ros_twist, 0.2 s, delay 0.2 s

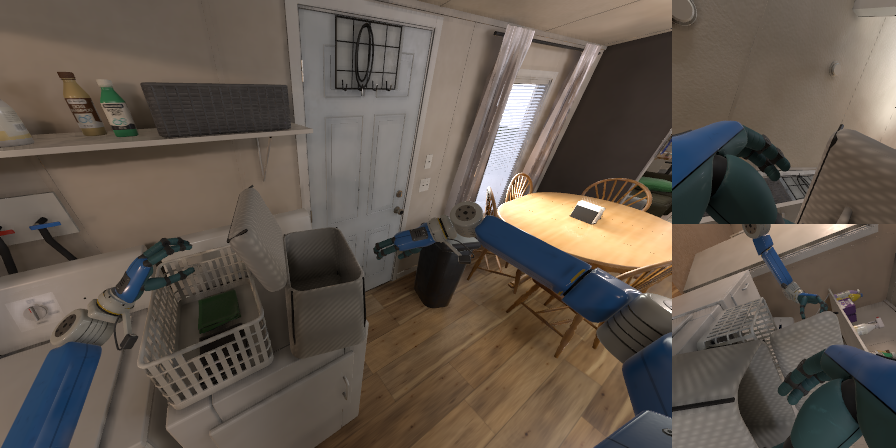R 646 -231 394, 47 28 -84, -14 96 24, 61, tips 15 9 125, 21 84 125, 4 84 125. L 623 307 449, 68 -71 -15, -2 18 -98, 61, tips 15 -9 124, 21 -84 125, 4 -84 125. Camera 145 -11 805, 86 -10 -50, -12 -99 0

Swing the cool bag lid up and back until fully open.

right_twist: {linear: {x: 0.000, y: -0.008, z: -0.001}, angular: {x: 0.00, y: 0.00, z: 0.00}}
right_gripper: {position: 0.060}
right_thumb: {thumb_x: 0.000, thumb_y: 0.000, thumb_z: 0.000}
right_index: {index_x: 0.000, index_y: 0.000, index_z: 0.000}
right_middle: {middle_x: 0.000, middle_y: 0.000, middle_z: 0.000}
left_twist: {linear: {x: 0.000, y: -0.008, z: -0.003}, angular: {x: 0.00, y: 0.00, z: 0.00}}
left_gripper: {position: 0.061}
left_thumb: {thumb_x: 0.000, thumb_y: 0.000, thumb_z: 0.000}
left_index: {index_x: 0.000, index_y: 0.000, index_z: 0.000}
left_middle: {middle_x: 0.000, middle_y: 0.000, middle_z: 0.000}
